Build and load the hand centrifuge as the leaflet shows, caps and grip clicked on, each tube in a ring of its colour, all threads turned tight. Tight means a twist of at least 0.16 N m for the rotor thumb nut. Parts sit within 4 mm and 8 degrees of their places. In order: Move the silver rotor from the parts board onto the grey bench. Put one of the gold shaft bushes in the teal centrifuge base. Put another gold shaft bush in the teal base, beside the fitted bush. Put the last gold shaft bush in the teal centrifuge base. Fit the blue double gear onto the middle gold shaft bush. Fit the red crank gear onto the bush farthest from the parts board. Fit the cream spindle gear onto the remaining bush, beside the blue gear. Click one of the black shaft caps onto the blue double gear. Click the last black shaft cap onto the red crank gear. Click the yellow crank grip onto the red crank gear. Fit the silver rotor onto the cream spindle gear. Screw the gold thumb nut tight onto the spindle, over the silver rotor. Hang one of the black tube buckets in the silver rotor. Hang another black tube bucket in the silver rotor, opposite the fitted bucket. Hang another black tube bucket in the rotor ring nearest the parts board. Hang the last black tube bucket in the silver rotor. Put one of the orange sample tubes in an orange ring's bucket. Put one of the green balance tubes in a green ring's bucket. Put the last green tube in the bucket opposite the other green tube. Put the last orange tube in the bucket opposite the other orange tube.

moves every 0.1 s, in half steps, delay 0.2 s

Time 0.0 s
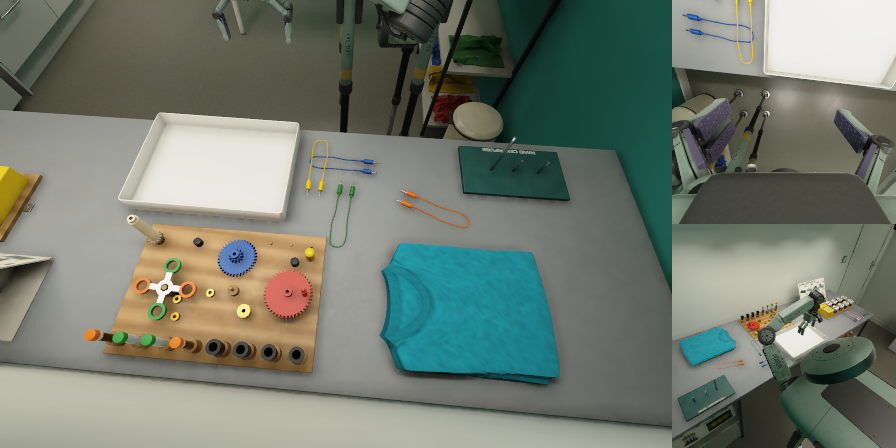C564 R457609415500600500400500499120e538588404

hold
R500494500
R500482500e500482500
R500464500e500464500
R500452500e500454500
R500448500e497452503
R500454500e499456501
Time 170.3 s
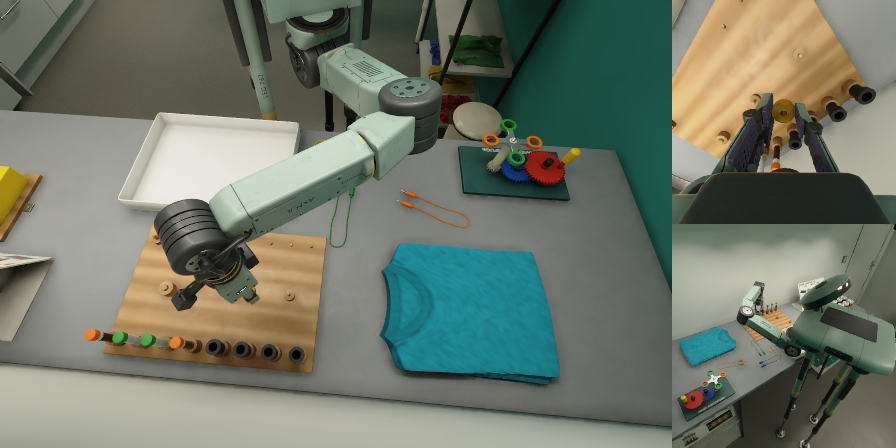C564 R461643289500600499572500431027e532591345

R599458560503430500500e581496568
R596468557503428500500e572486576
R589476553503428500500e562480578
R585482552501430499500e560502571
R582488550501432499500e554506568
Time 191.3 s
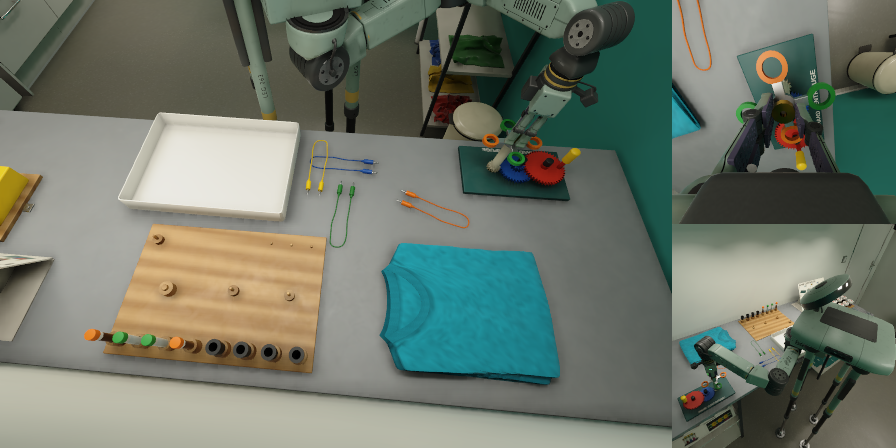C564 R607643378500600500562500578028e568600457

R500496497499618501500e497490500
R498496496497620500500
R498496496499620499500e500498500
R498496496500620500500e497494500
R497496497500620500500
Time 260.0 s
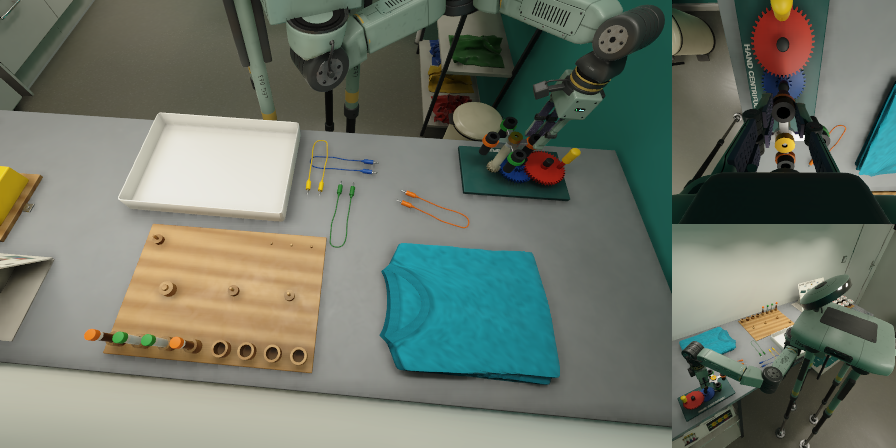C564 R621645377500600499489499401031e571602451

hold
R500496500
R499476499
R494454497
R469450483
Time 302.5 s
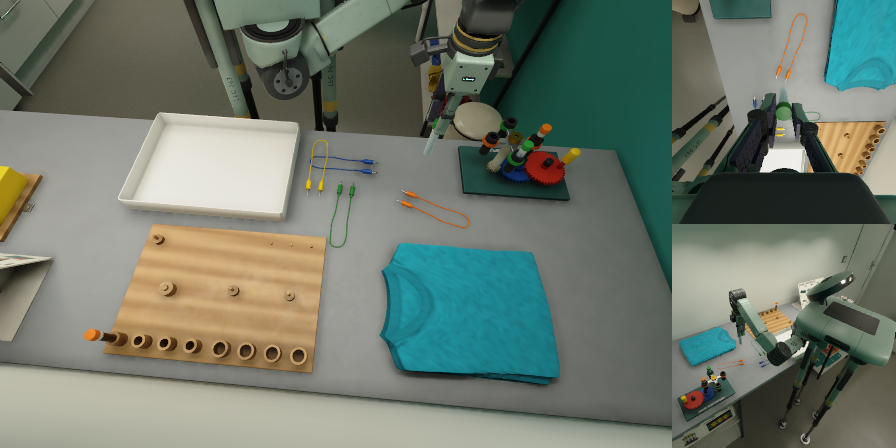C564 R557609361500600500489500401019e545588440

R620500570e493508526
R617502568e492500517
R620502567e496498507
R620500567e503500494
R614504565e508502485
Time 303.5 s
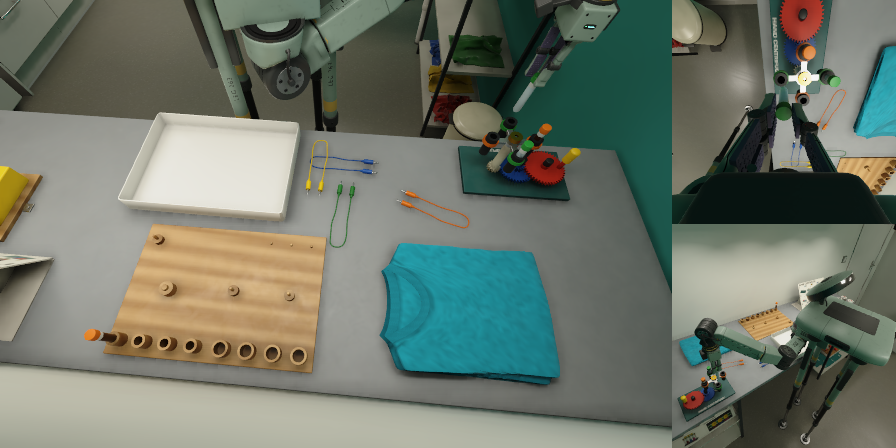C564 R608614391500600500489500401019e544590444

hold
hold
hold
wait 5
R500504500
R501508501499500501500
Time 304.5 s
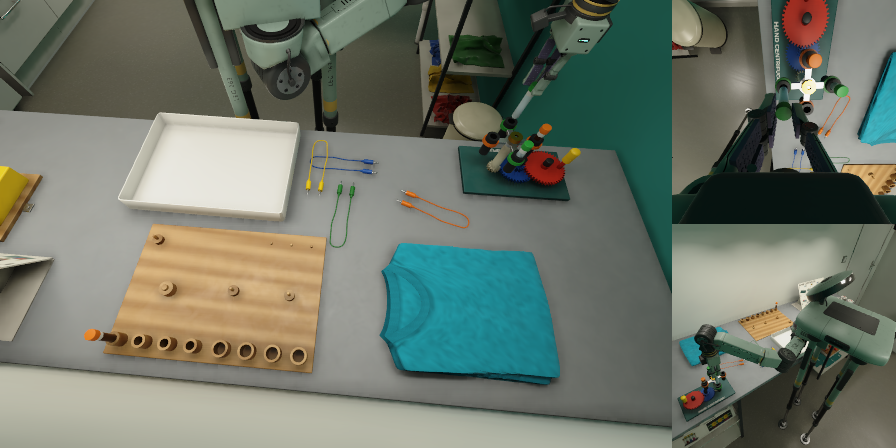C564 R608618391501600500489500401019e545592445

R501510501
R501510501499500501500
R500512500
R500512500e497496503
R500512500e496494504
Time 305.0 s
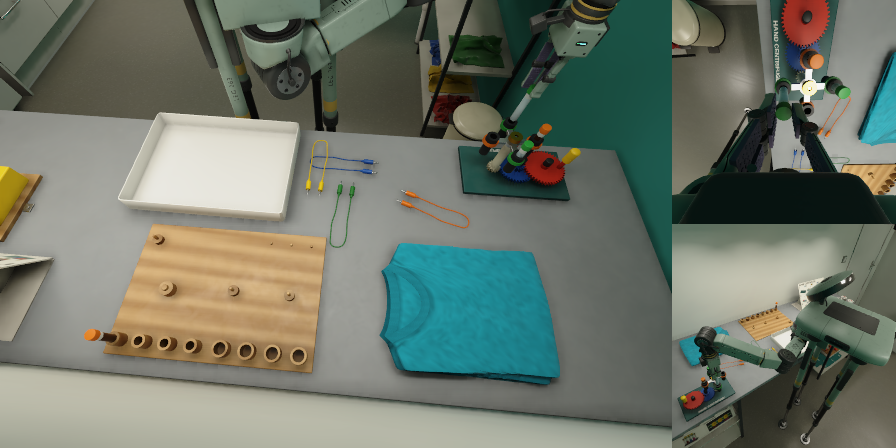C564 R609621391499600499489499401019e545594446

R500510500e496496504
R500512500e499498504
R500512500e499498504
R500510500e499500504
R500512500e496498504
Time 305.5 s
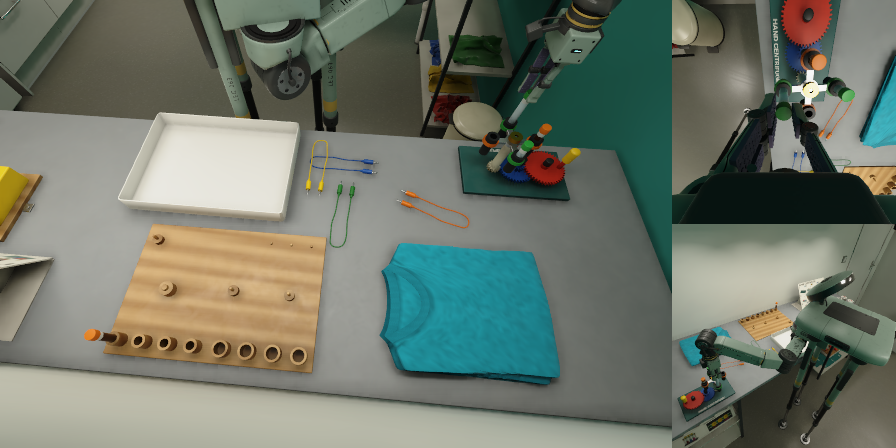C564 R609624391499600499489499401019e544593447

R500512500e500502503
R500510500
R500510500
R500512500
R500512500
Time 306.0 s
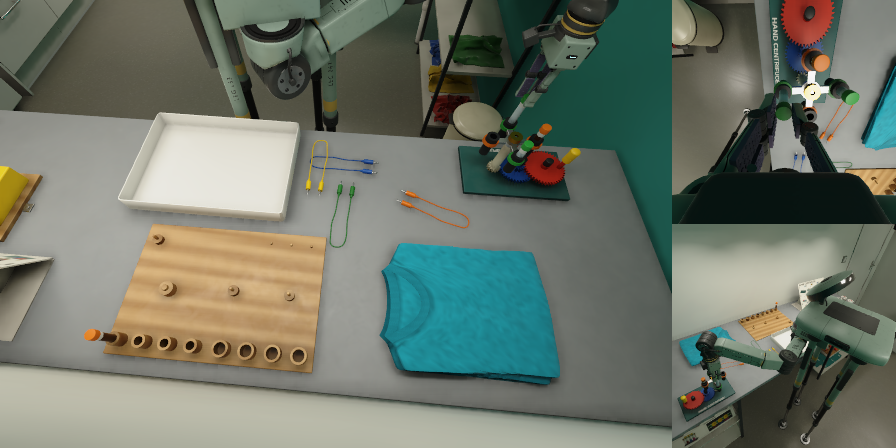C564 R609627391500600499489499401019e544594448

R500512500
R500512500
R500512500
R500510500
R500512500
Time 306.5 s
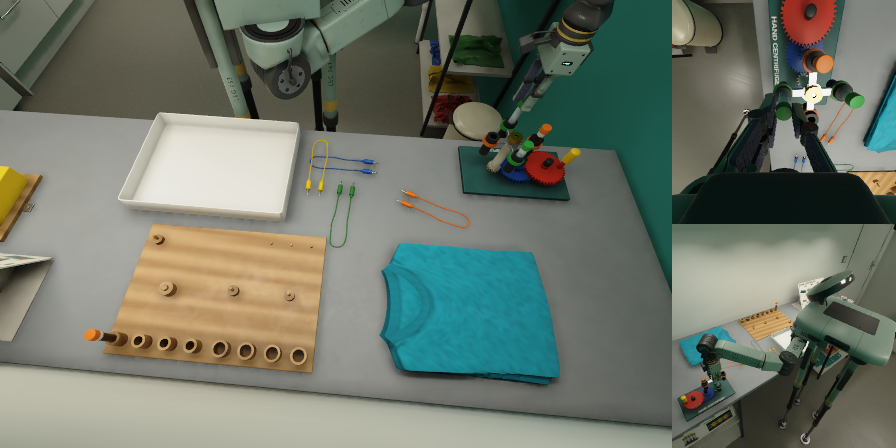C564 R609630391499600499489499401019e544595449

R500512500
R500512500
R500510500
R500510500
R501512501
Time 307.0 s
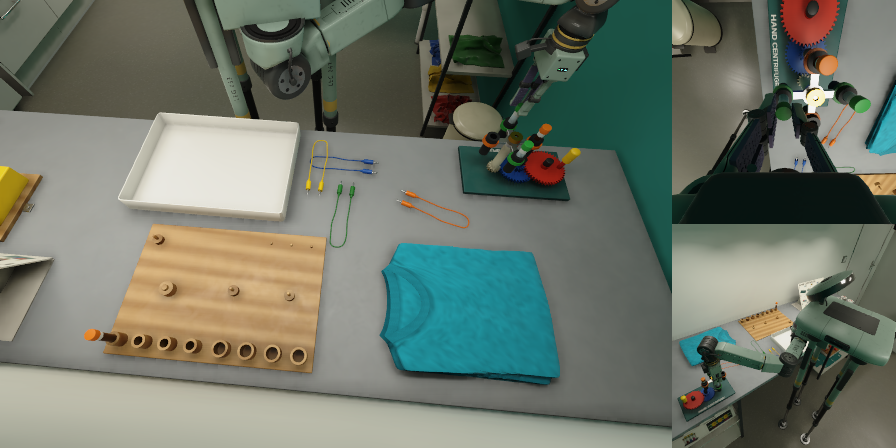C564 R609633391500600499489499401019e544597450

R501512501
R500510500
hold
hold
hold
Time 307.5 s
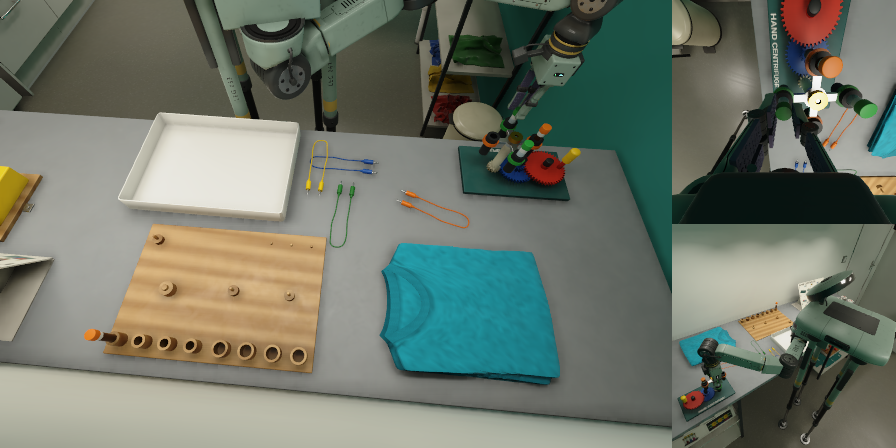C564 R609636391500600499489499401019e545598450

R500500500500500500511
hold
hold
hold
hold
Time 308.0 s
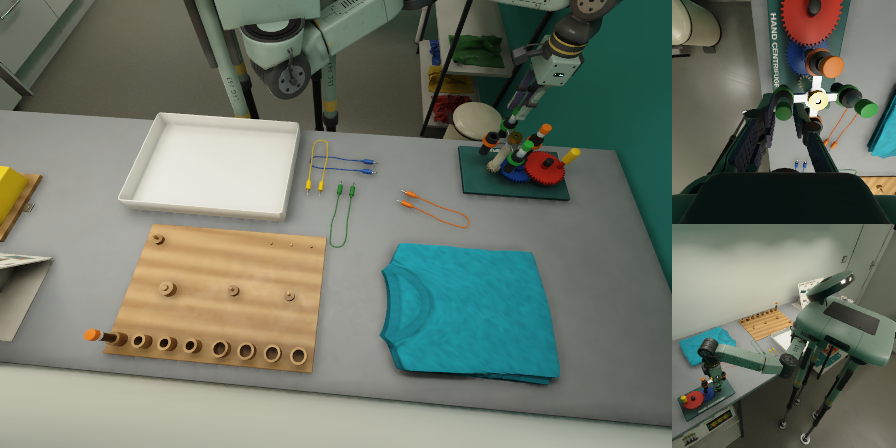C564 R609636391500600499489499401030e544598450

R499482499
R496458499
R477450487
R449462473
R417478455
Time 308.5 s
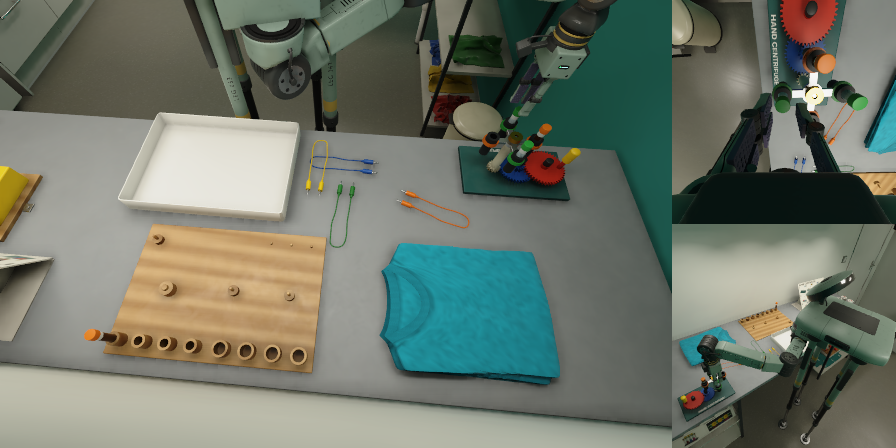C564 R607629390500600499489499401030e544595449

R394492442
R381498435
R378500433e490480502
R376500431500500503500e499486489
R375500430e506492481
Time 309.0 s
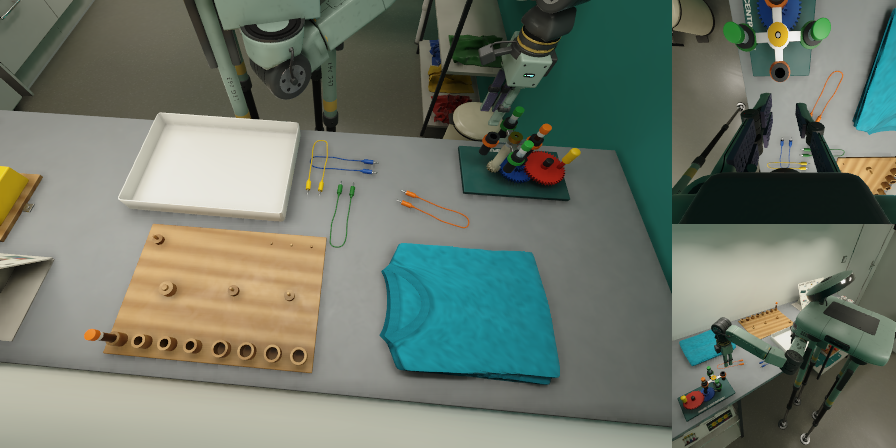C564 R579626375501600500489500401030e540590453

R376500431e515498468
R376500431e516494461
R378500433e521496449
R376500431e528500433
R376502431e524494422
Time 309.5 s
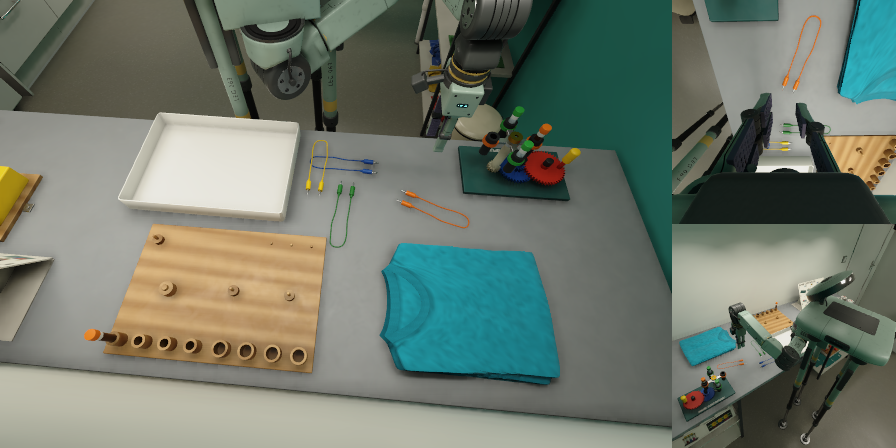C564 R546626357500600500489500401030e543588444

R378502433e526500408
R376500431e524502393
R377500430e516500380
R379500431e500484381
R373500431e486476375
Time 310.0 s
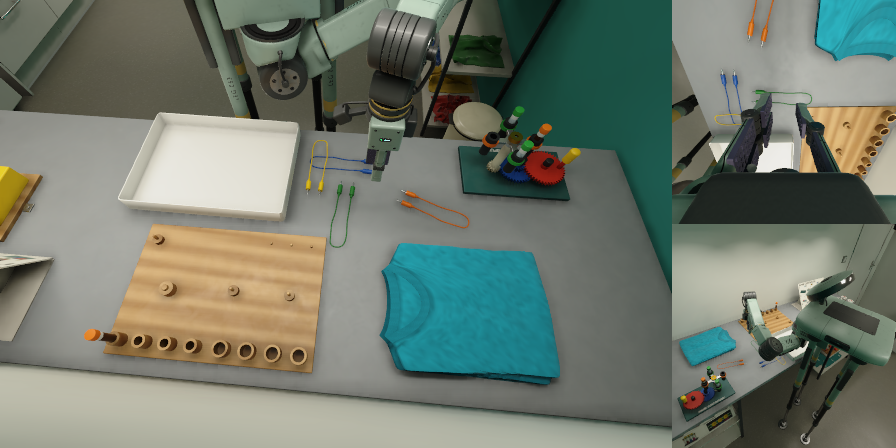C564 R510626337500600500489500401030e549587419

R378500433e481486369
R376500431499500501500e475506354
R375500430e461504355
R377500430e445496370
R378500433499500501500e434504370
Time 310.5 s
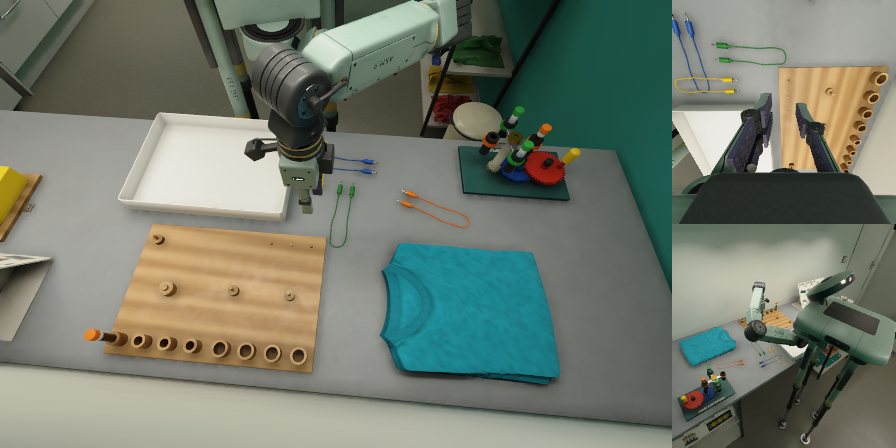C564 R477626319500600501489501401030e543584382

R375500430e423502377
R377502430e413504387
R376500431e407516392
R376500431e396512403
R376500429
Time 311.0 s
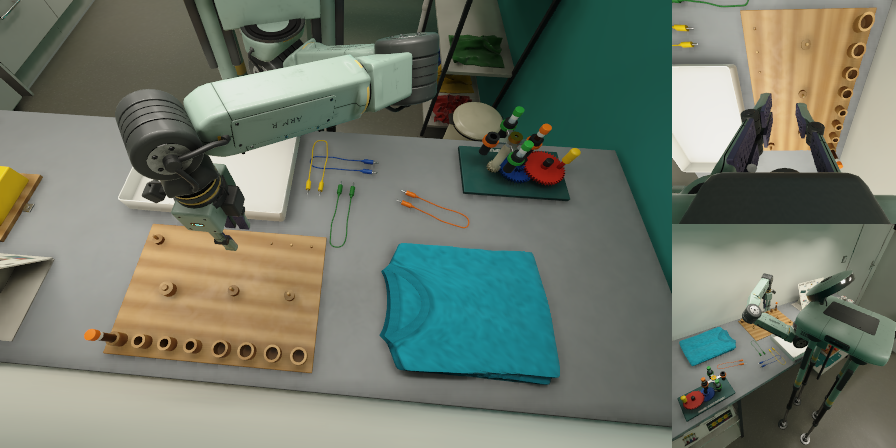C564 R447626303500600501489501401030e521585350

R377500430
R376500431
R377502430
R379502428
R376508429
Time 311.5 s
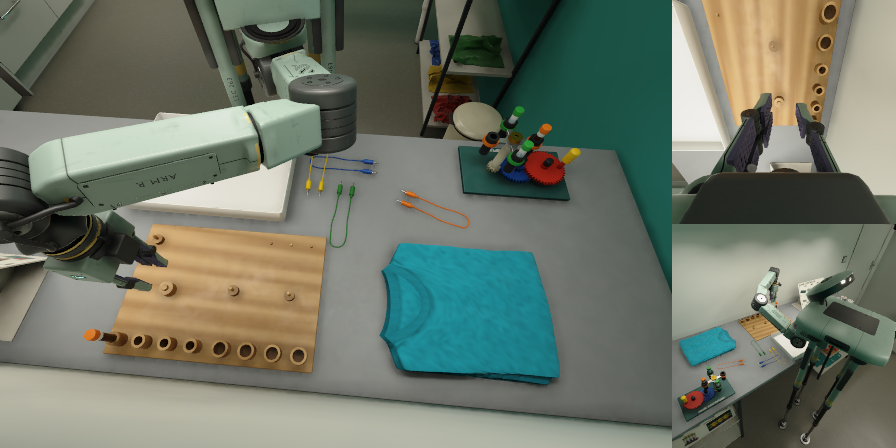C564 R414626285500600501489501401030e488586332

R380518433
R395540440
R420562452
R453570468
R482564484e491524492
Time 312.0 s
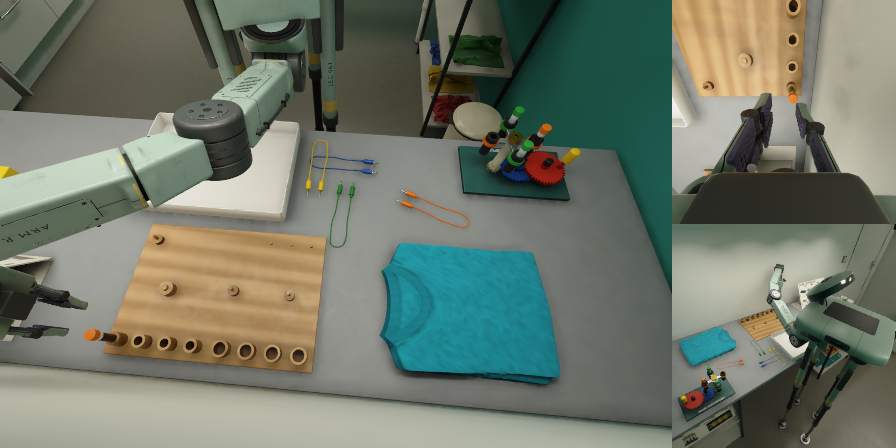C564 R385634269500600501489501401030e450594328

R498544493
hold
hold
R501500499
hold
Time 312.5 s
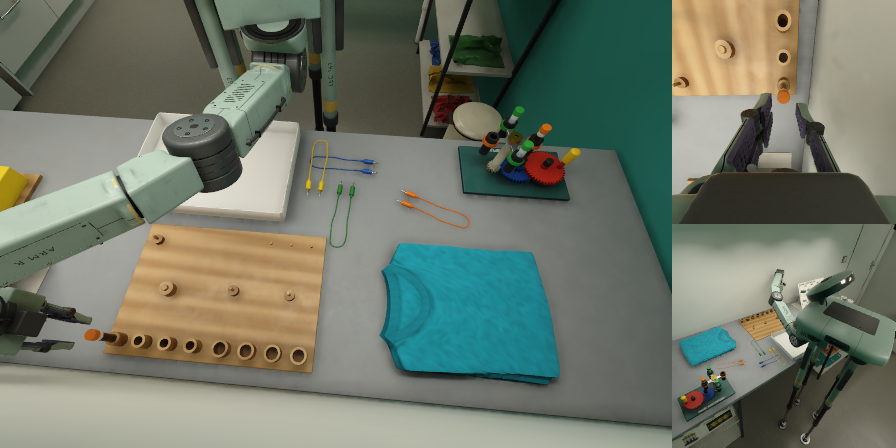C564 R382643267500600500489500401030e449597327

hold
hold
R500516500
R500532500
R501546499501500499500
R503548500
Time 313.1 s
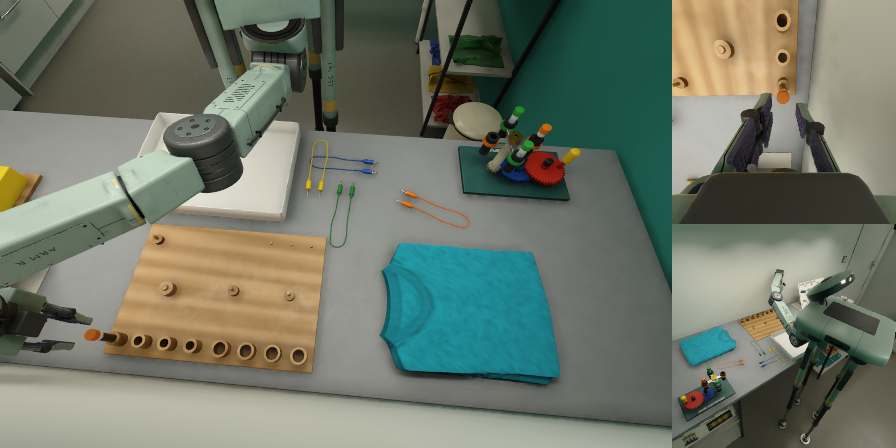C564 R382645267499600500489500401030e450599326

R500542503
R500526500
R500512500
R500504500
hold
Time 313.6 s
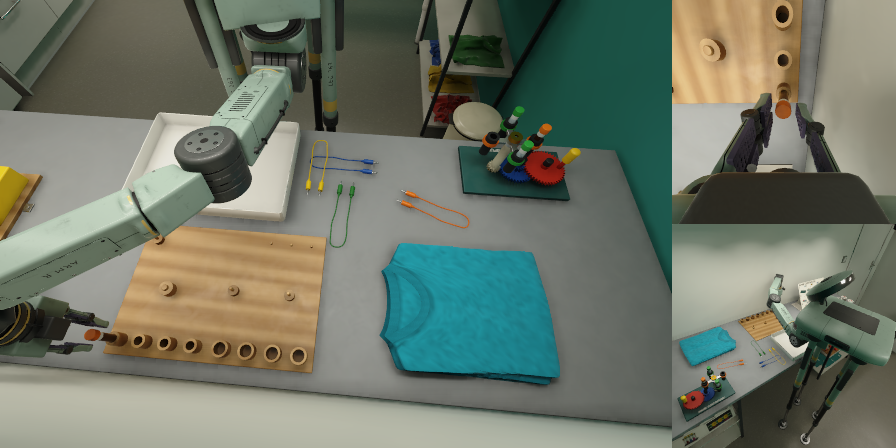C564 R383655267500600500489501401030e451603325

R500500500500498500485
hold
hold
hold
hold
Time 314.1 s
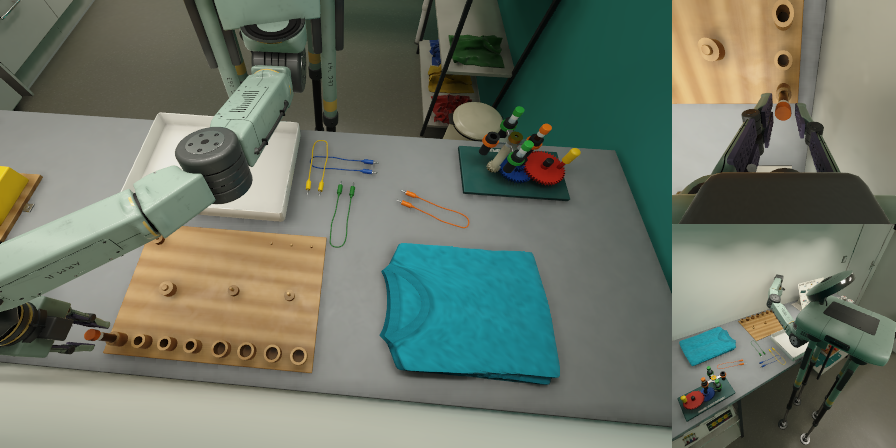C564 R383655267500600500490501401023e451603325

hold
R500496500
R500480500
R500462500
R500452500
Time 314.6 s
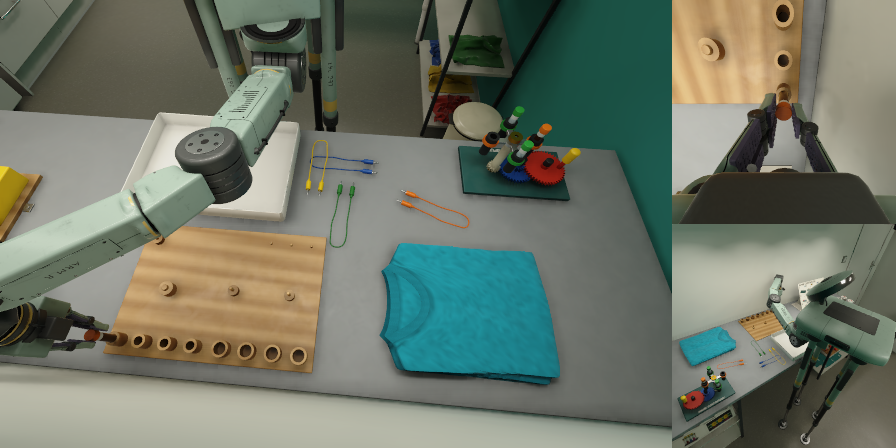C564 R383654267500600500490500400019e451602325

R499456501
R499474501
hold
hold
hold
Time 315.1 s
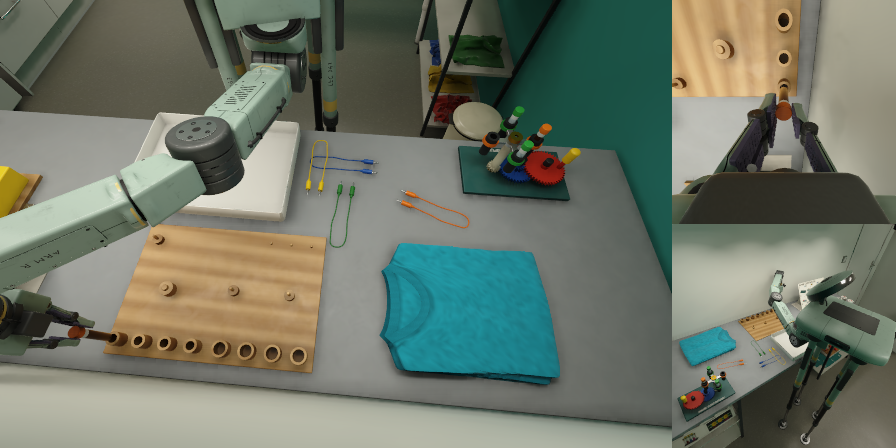C564 R382645267500600501490501401019e449599326

R503470500
R509438502
R526406516
R550396529
R577400540
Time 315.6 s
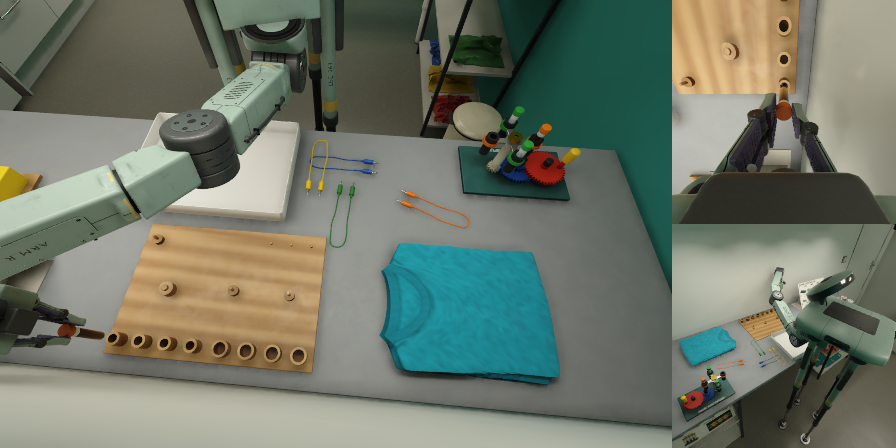C564 R385634269500600500490500400019e450593328

R597416550
R612436558
R618452560
R621468563
R622478564e629496539
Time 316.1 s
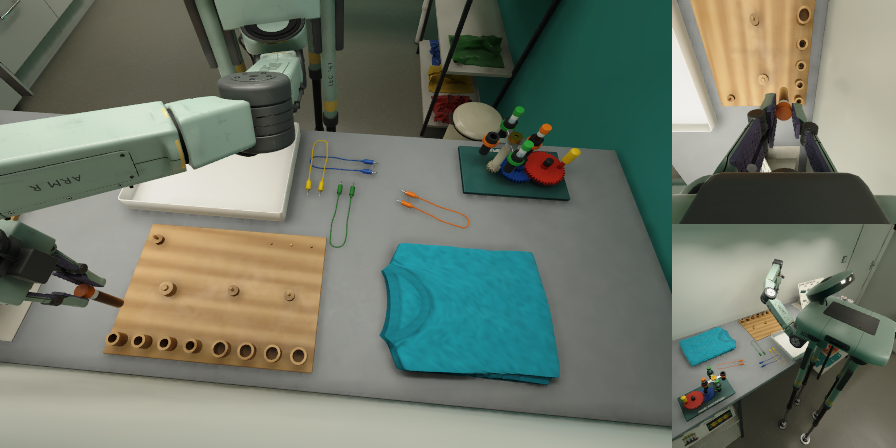C564 R414612284500600499490499401019e480580333

R624486566e624510542
R627490566
R628496567
R627498566
R627500566e602512584
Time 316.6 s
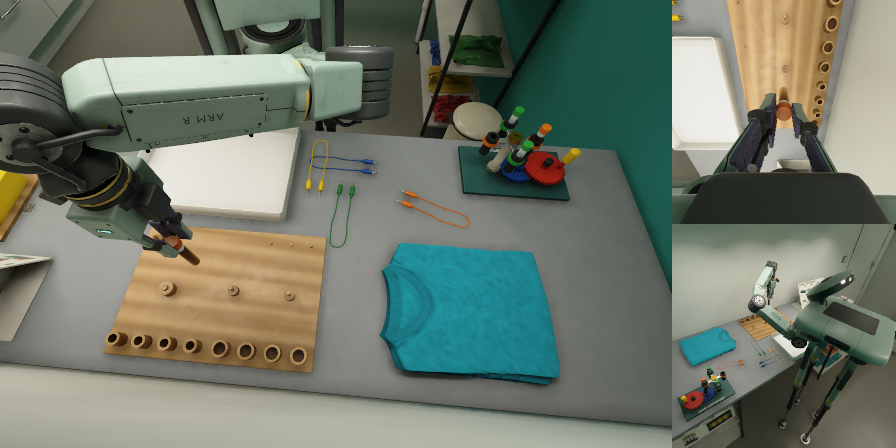C564 R443609299500600499490499401019e513580347

R625502564e594510593
R624502566
R625500567
R627500566e571524607
R627502566e556504629
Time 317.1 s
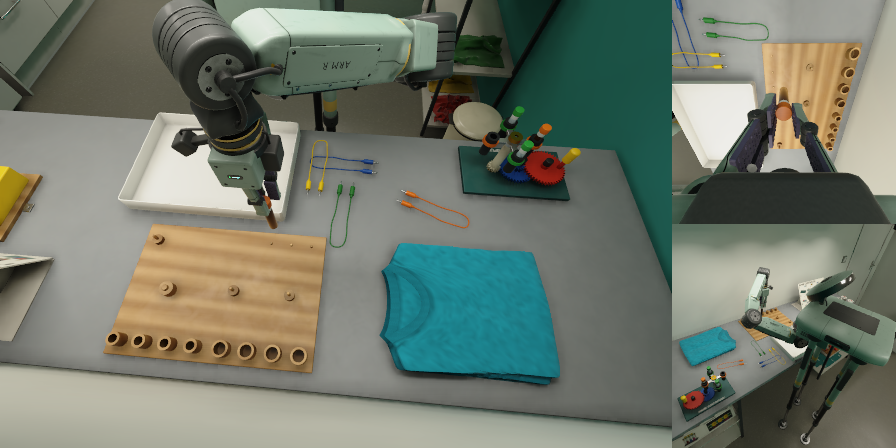C564 R476609317500600499490499401019e538585372

R625502567e543498638
R627500566e531502633
R625500564e517498631
R624500566e504496627
R627500569e496500621
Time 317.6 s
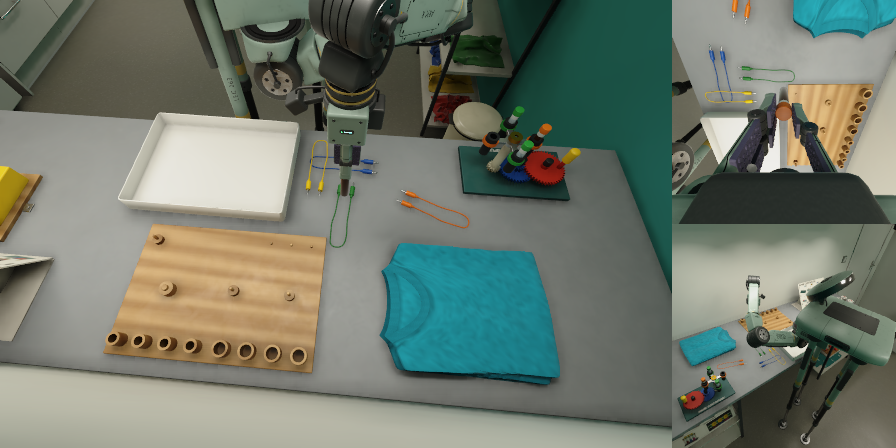C564 R510609334500600500490500401019e549586406

R627500566e493506604
R625500564e488506591
R627500566e483502582
R625500564e481500569
R625500564e484504553
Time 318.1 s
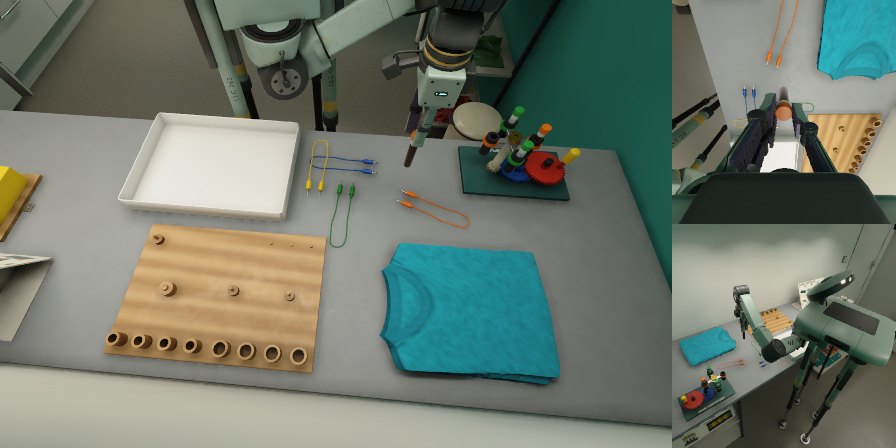C564 R543609352499600500490500401019e547587433

R624502563e487504542
R627502566e492506530
R625500564e493504520
R622502562e496500507
R605512554500500497500e499502504
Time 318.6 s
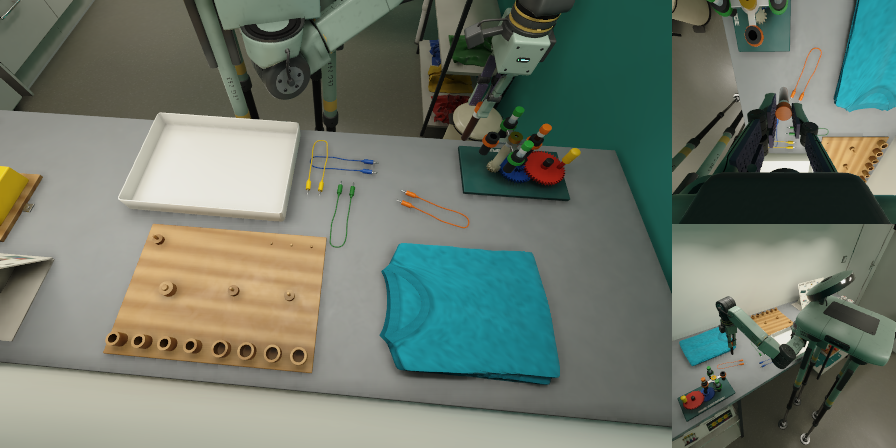C564 R576609369499600500490500401019e544588443

R584526544e500506506
R549540523e500510508
R520546507e496506513
R504532498e496502510
hold
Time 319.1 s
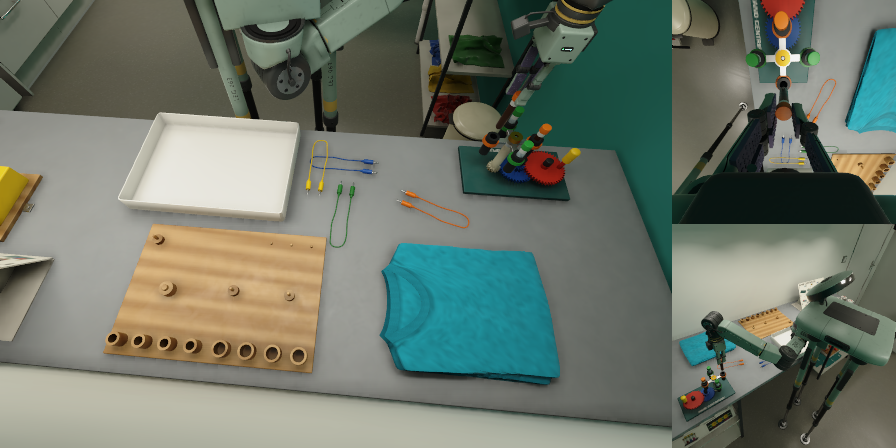C564 R594617379500600500490500401019e543589445

R500502500
hold
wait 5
R500502500
R501506501
R501510501499500501500
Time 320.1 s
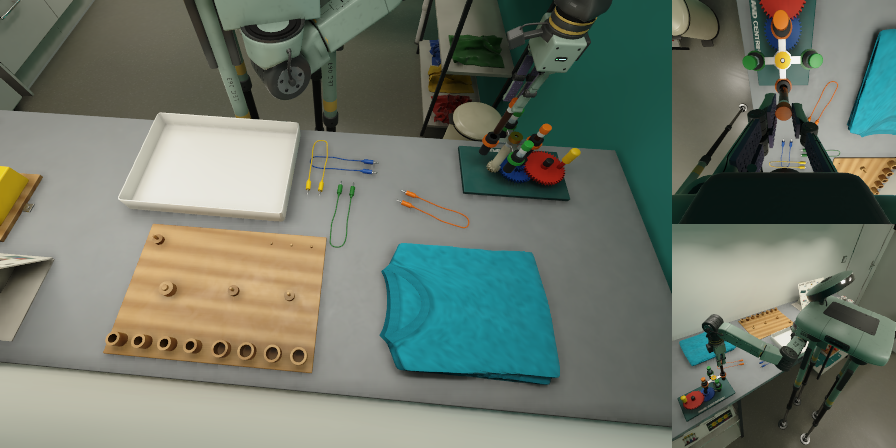C564 R594618379500600500490500401019e543589446

R501512501
R500512500
R500512500
R500512500
R500512500
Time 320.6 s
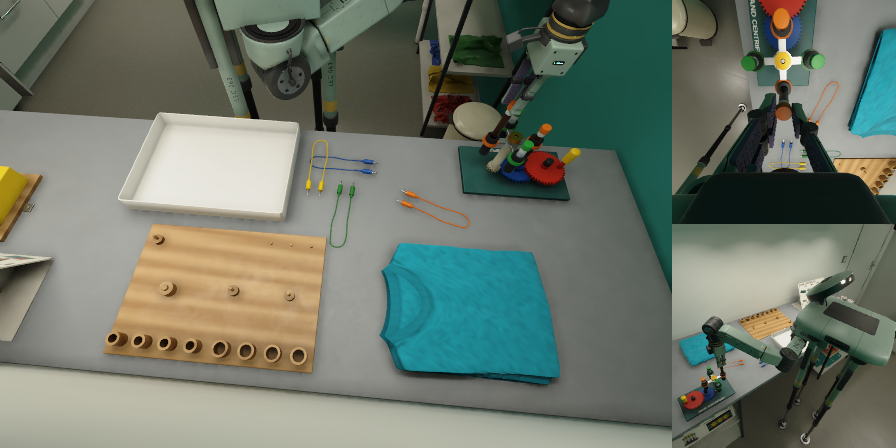C564 R595621379500600499490499401019e544591447

R499510499
R500510500
R500510500
R500512500
R500512500
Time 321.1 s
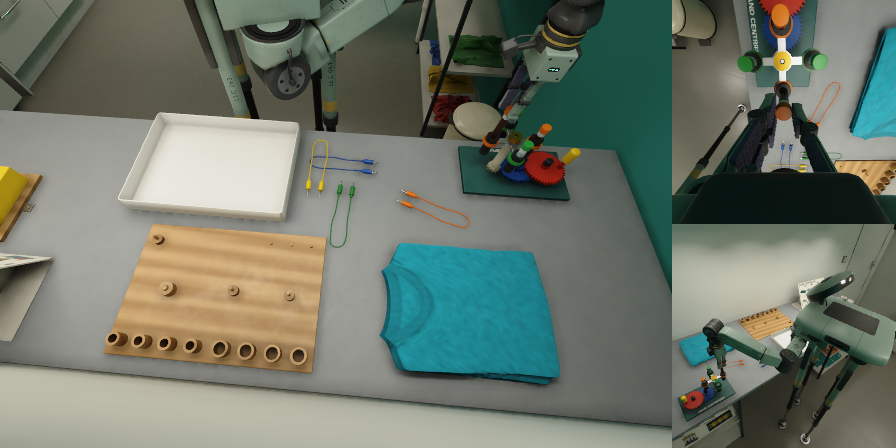C564 R595624379500600499490499401019e544593448

R500512500
R500512500
R500510500
R500512500
R500512500
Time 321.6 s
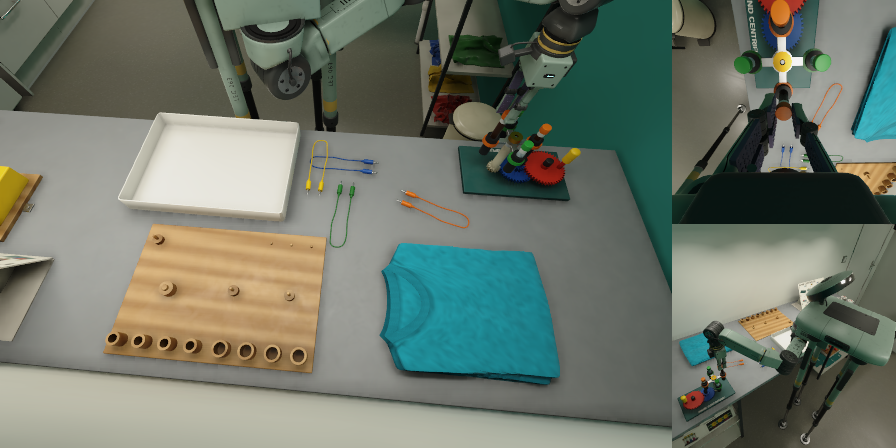C564 R595628379500600499490499401019e544594449

R500512500
R500510500
R500512500
R500512500
R500512500
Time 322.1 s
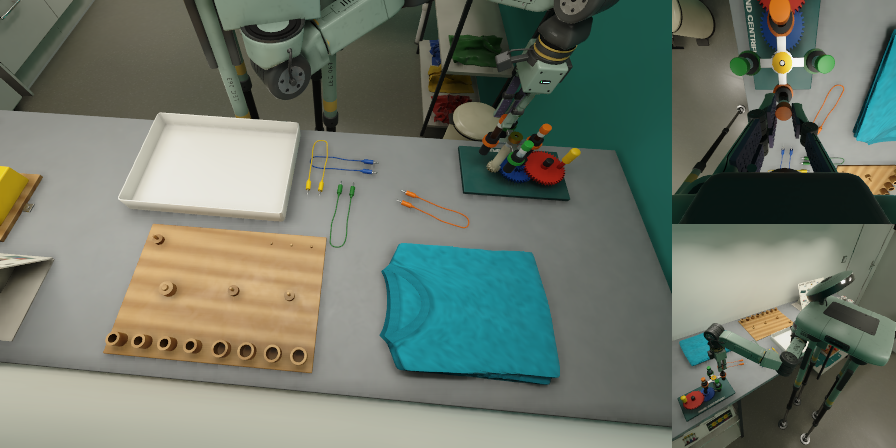C564 R595630379500600499490499401019e544596449

R500510500
R500510500
R500512500
R500512500
R500510500
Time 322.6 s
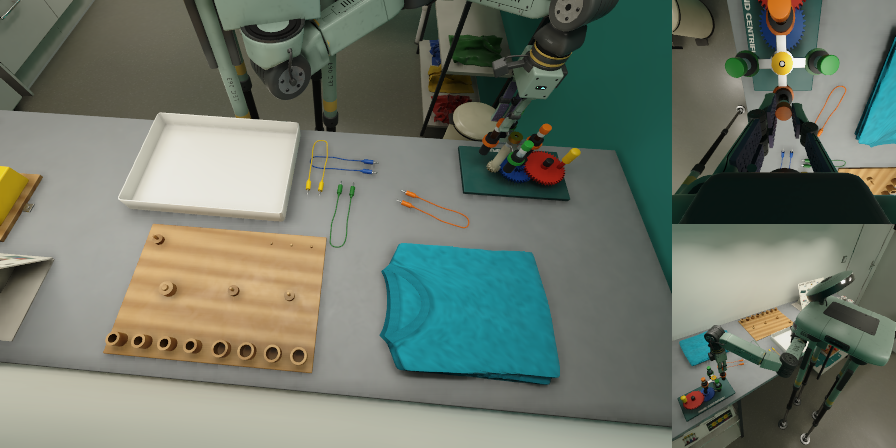C564 R595634379500600499490499401019e544598450

R500506500
hold
hold
R500500500500500500512
hold
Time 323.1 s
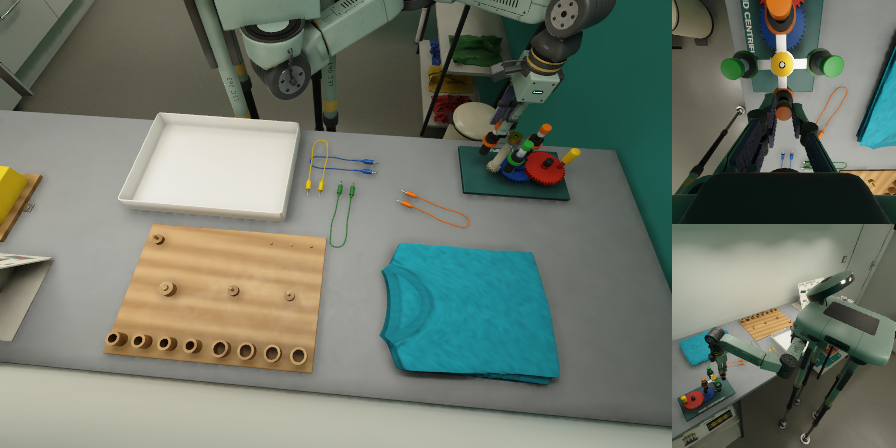C564 R595635379500600499490499401019e545598450

hold
hold
R500498500
R500476500
R499446499
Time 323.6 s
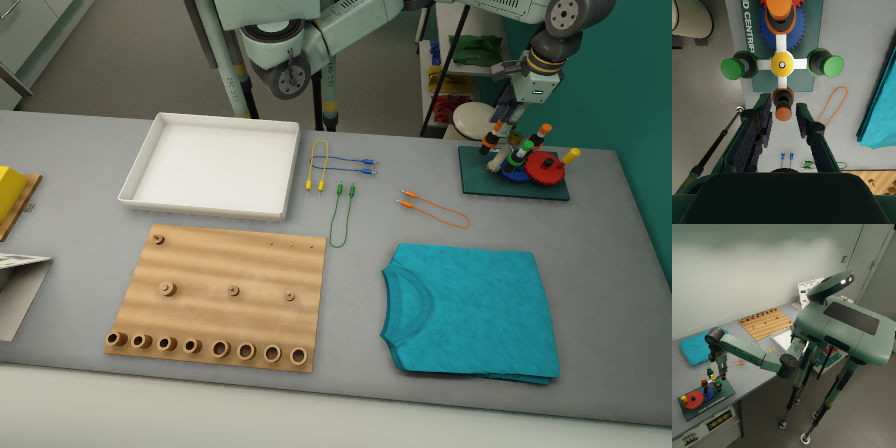C564 R595635379500600499490499401031e545598450

R485418487
R470402470
R448414445503500500500e503466457
R425440422e513480447
R416470411e512488451
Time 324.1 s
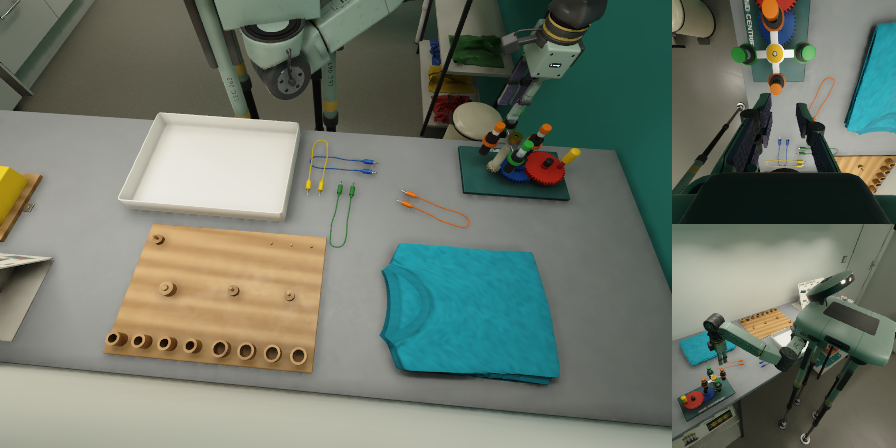C564 R588615373500600500490500401031e544589443

R418492415e515502457
R439516439
R466532464
R486528485
hold
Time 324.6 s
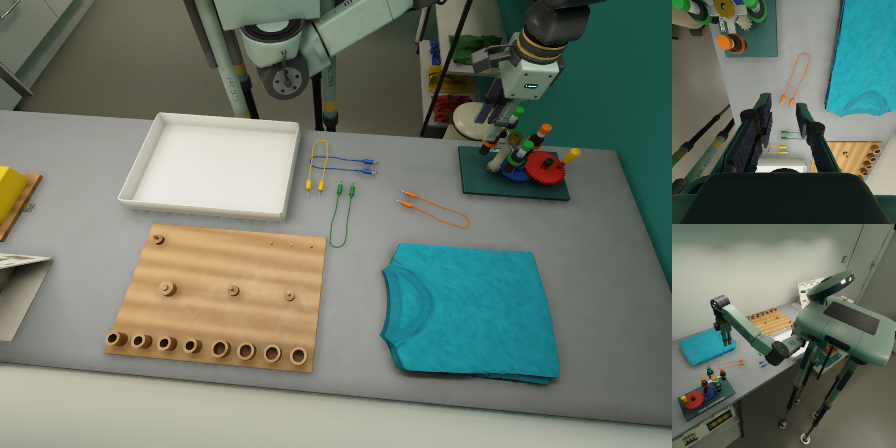C564 R571614354500600501490501401031e547589434

hold
hold
hold
hold
R501502501
hold
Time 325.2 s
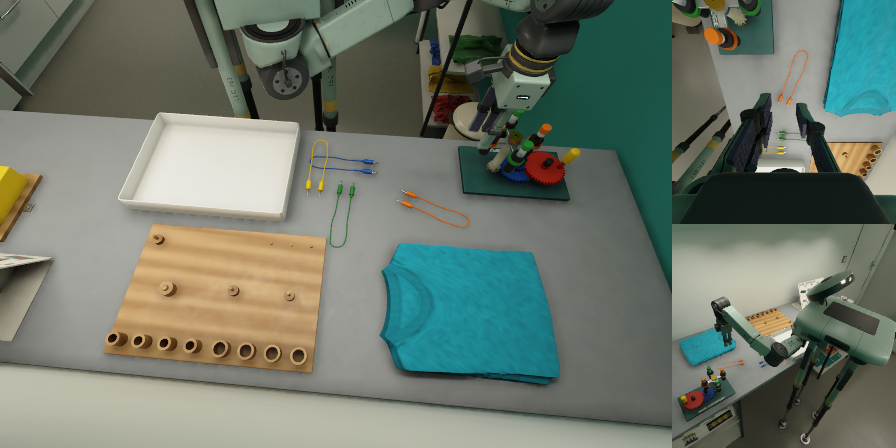C564 R570616354500600501490501401031e548590434

hold
hold
hold
hold
hold
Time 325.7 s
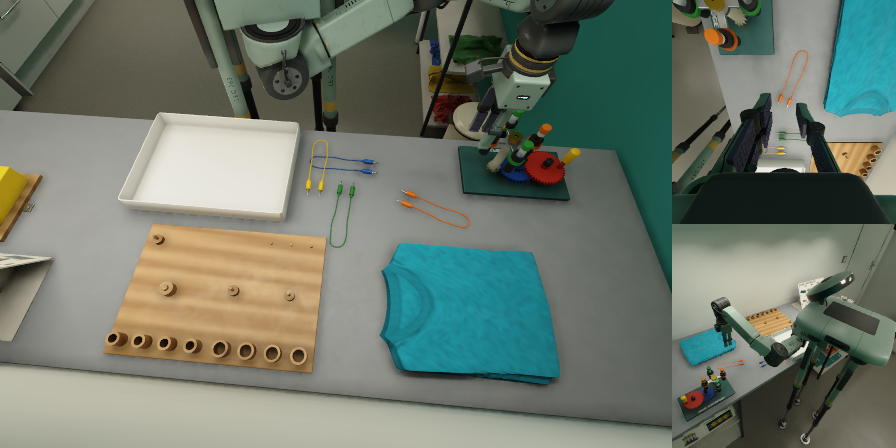C564 R570616354500600501490500401031e548590434

hold
hold
hold
hold
hold
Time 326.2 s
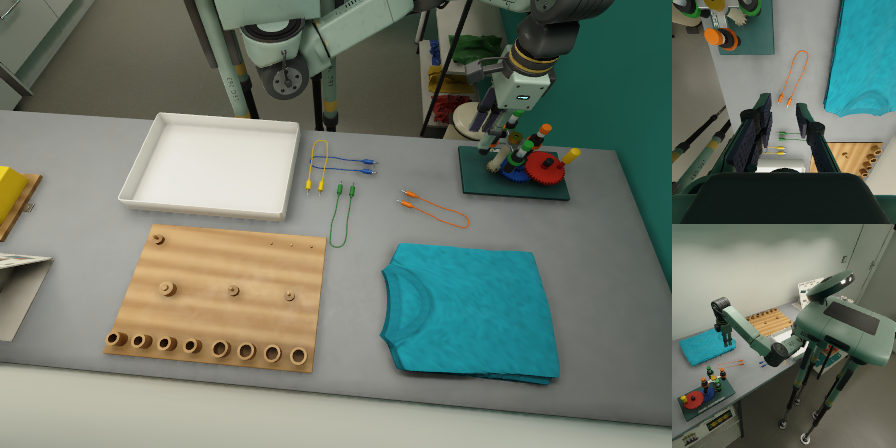C564 R570616354500600501490501401031e548590434

done
